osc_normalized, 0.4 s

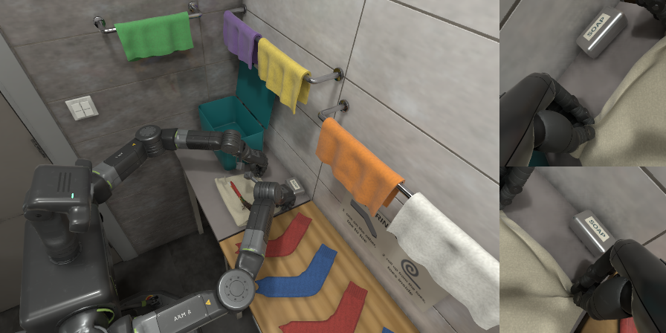R 691 55 861, -3 8 -100, 95 31 0, 0, tips 12 43 124, 20 51 126, 4 55 124, -13 49 121, -28 51 110. L 693 223 860, 1 5 -100, -96 28 0, 0, tips 15 -40 125, 20 -53 126, 4 -48 126, -13 -48 122, -28 -50 109. Base. Camera 310 -476 1755, 30 61 -73, 90 -44 0

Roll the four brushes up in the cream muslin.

[0.000, 0.000, 0.000, 0.000, 0.000, 0.000, 0.18, -0.008, -0.207, 0.033, 0.002, 0.170, 0.017, 0.000, 0.095, 0.009, 0.003, 0.113, -0.005, 0.001, 0.119, -0.001, 0.000, 0.000, 0.000, 0.000, 0.000, 0.000, 0.24, -0.011, 0.206, 0.035, 0.003, -0.169, 0.019, -0.002, -0.141, 0.006, 0.003, -0.114, 0.000, 0.003, -0.119, -0.003, 0.000, 0.000, 0.000]
